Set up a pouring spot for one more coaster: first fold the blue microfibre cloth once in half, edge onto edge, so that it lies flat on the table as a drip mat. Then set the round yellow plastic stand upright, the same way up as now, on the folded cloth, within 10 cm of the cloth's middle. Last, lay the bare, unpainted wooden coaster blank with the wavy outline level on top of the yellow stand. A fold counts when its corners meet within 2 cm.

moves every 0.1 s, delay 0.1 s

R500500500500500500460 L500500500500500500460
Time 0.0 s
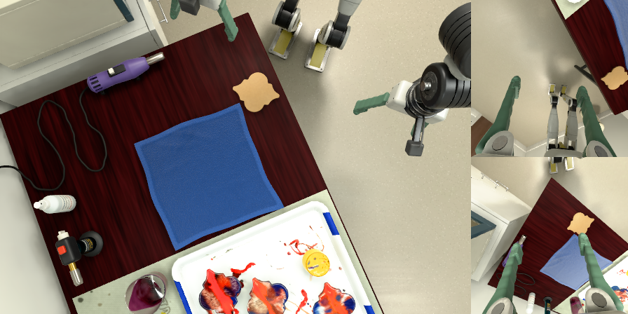C584 R476693345500600500592500461124e443611410 L580705292500600500408500539124e646615319

R496502496500495501460e504496500 L494501501500502501460
R491506489499487503460e509492498 L484504503499504503460
R486509483498480506460e511494494 L475506505498507504500
R482511479498476507460e510498490 L470507505497508505460
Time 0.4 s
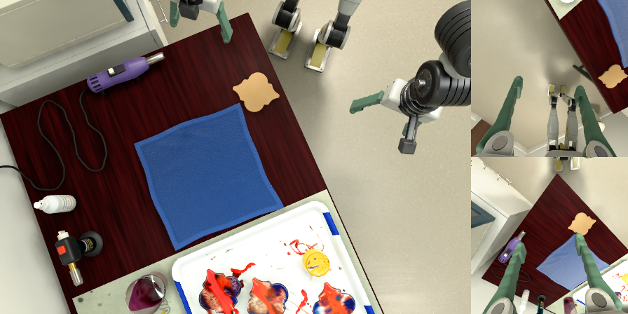C584 R473695343497600499596503473102e445609409 L575706293497600499409498542109e645615319

R480512478499474508460e510500488 L465508506497510506460
R479512476500473508460e510501487 L462509507497510506460
R480513476500472509500e511501487 L461509508496511507464
R480513476501472509500e508505486 L461509508496511507500e487514492
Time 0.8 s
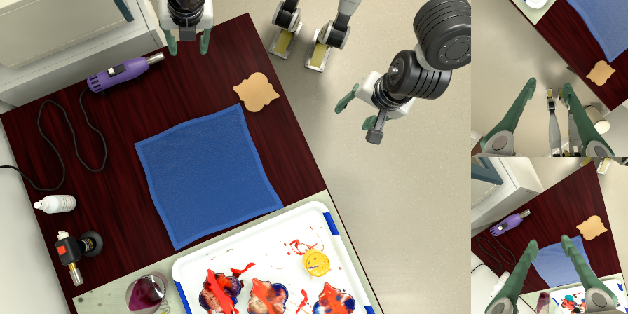C584 R465700333487599496598513511045e450609404 L560709296489599496417494555052e639618317

R480512477501473509500 L462509507495511507500e486518490
R479512476502473510500 L461509507495511507500e484514493
R479512476503473510500 L461509507495511506500
R480512477504473510500 L461508508495510506500e481515494
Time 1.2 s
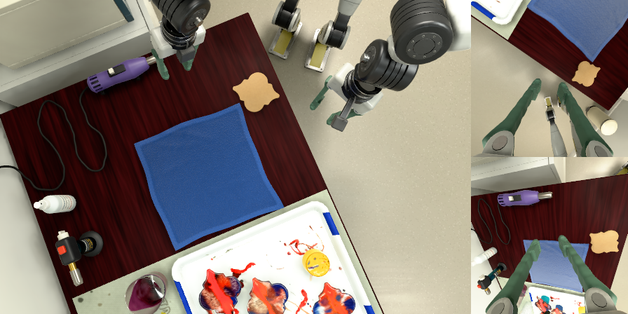C584 R456705323477597491583525550041e454611398 L544713299479597492428490569038e633623314

R480512477504473511500e507510485 L461509508495510506500e481519493
R480512476504473511500e502515485 L461509507494510506500
R480513476505473511500e503516484 L461509507494510506500
R479512477506474511500e506514484 L461508507494510506500
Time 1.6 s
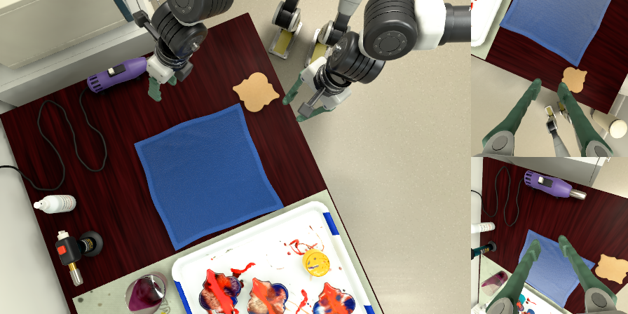C584 R448710313467593487553530579041e457615391 L527717302470595488440491579038e623629312

R480512477507475512500e505517484 L462509507493510506500
R480512476508475512500e507517484 L462509507493510506500
R480513476508475512500e506518484 L462512507493509505500
R479513476509475513500e505520485 L463514507494508505500
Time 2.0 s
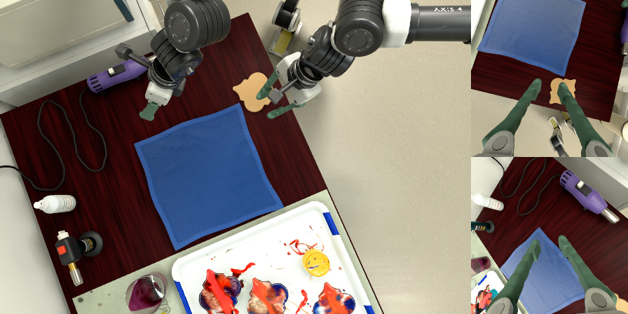C584 R439716303457589483515525596041e460622384 L510721305461591484453495588038e614632313

R478515475510475513500e504525484 L466516507495507504500
R478519474510476513500e506527482 L471518506496506503500
R478524473509479512500e507532481 L476519505497504502500
R478528473508482511500e506537482 L481519503498502502500
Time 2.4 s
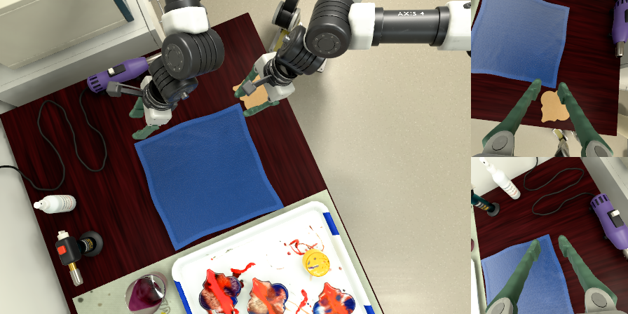C584 R429723292448583480477510597041e462632377 L497728308455587482462499592038e603638315

R481530477506488508500e504540485 L486518503
R486526483502494504500e501535489 L490515502
R492519491e500523494 L495511501
R496508496e499511498 L498504501
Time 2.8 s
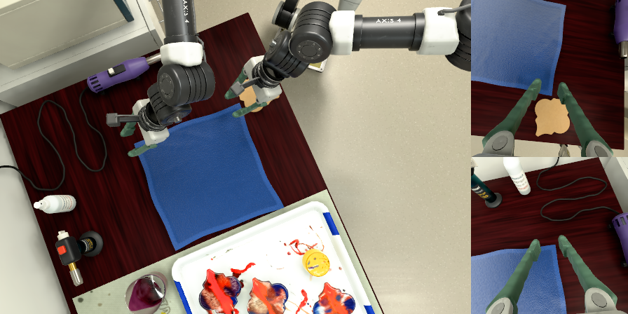C584 R422735284444580478463499593041e465648370 L491736309454587482463500593038e597643316

hold
hold
R501502500 L500502500
R501514500e497511499 L500513500
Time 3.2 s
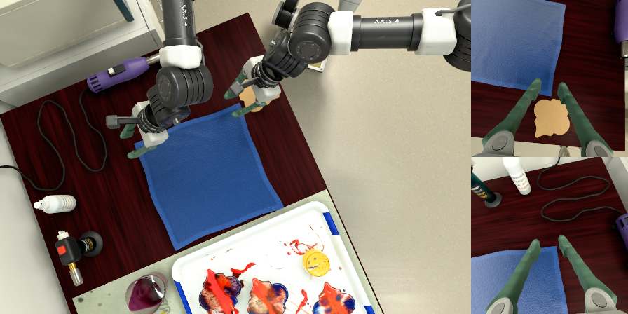C584 R422735283444580477463500593041e464651369 L491736309454587482463500593038e597644316

R501526500e497519498 L500525500
R500529500e496523498 L499528500
R500525500e497520498 L500525499
R500518501e498515498 L500518499
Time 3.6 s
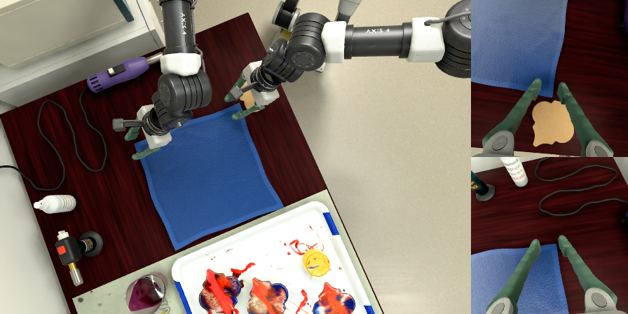C584 R422745283444580477463500593041e463658369 L491745309454587482463500593038e595649315

R501512500e500510498 L501513500
R500506500 L501507500
hold
R500504500
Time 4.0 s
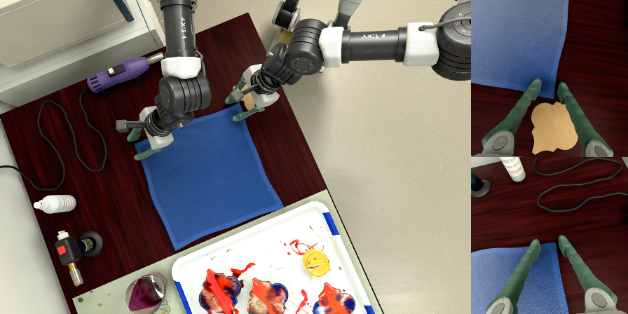C584 R422749283444579477463501593041e463662368 L491749309453586481463500593038e595653315

hold
R500503500501500500460 L500503500500500500462
hold
hold
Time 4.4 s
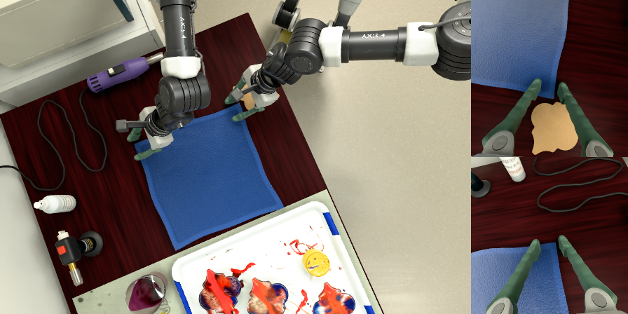C584 R422749283444579477463501593041e463662368 L491749309453586481463501593037e595653315

hold
hold
hold
hold
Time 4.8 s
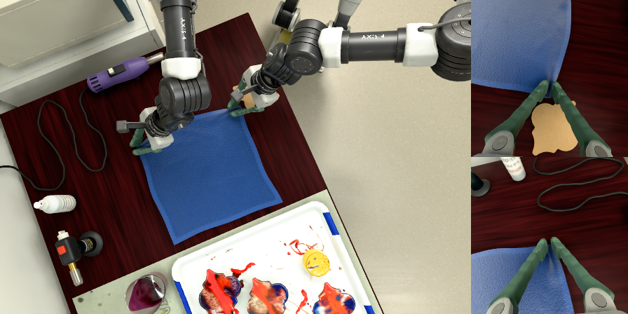C584 R422749283444580477463501593005e463662368 L491750309453586481463501593005e595653315

hold
hold
hold
R500490501 L500490501
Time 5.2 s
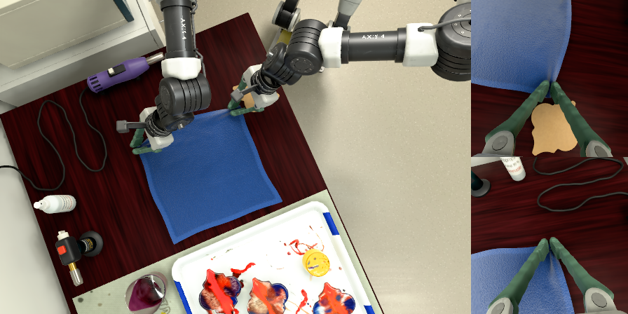C584 R422749283444580477463500593003e463662368 L491750309453586481463500593003e595653315

R500477502499500499500 L500477501
R499465502498499499500 L499466501
R499460502497499499500 L499461502e504474505
R499459502497499498500 L499459503e503471507
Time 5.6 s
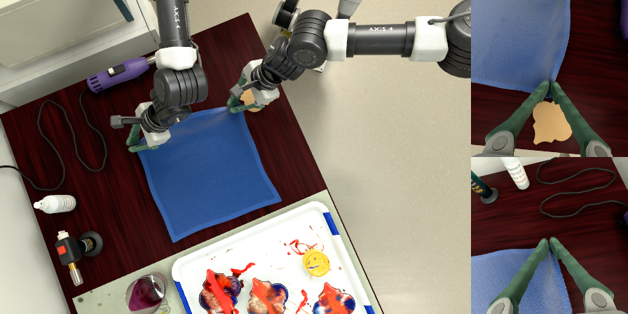C584 R422739283445579475462503592003e460656371 L491739310453586481463500593003e596648315

R499460502497499498500 L499459502
R499460502496498498500 L499460502
R500460502496498498500 L499460502
R499459502496499498500 L499460502e502477509
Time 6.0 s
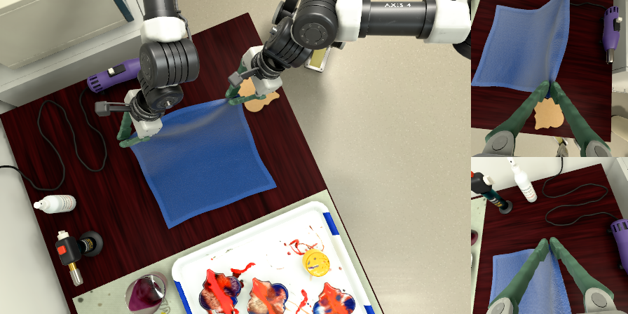C584 R422722284447579469460509591003e454645377 L490722310453586481463500593003e597637318

R499461502496499498500 L499461502e503476510
R500467502496498499500 L499466502e501479510
R499474501496499499500 L499474501
R499485500 L499486500
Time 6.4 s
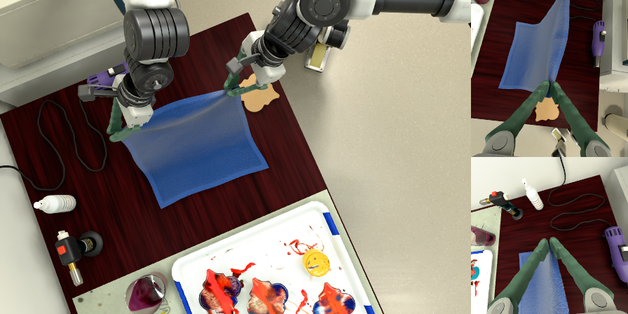C584 R421706285450578464458515590003e450636383 L490706311453586481463500593003e599628321

hold
hold
hold
hold
